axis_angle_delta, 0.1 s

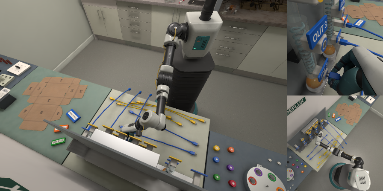R 672 -486 925, 51 -19 -84, -36 -93 0, 2, tips 14 35 123, 16 59 125, 7 45 62, -11 44 56, -22 42 50. Base. Camera 872 -351 1679, -57 -4 -82, -2 100 -4

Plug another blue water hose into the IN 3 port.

position: 0.6 0.1 0.2; rotation: -0.01 -0.76 0.64 0.8; gripper: 0.0; thumb: 0.5 2.7 -1.1; index: 0.6 -3.0 -1.5; middle: 0.0 0.0 0.1; ring: 0.0 -0.1 0.0; little: 0.0 0.0 0.0
base: 0.0 0.0 0.0
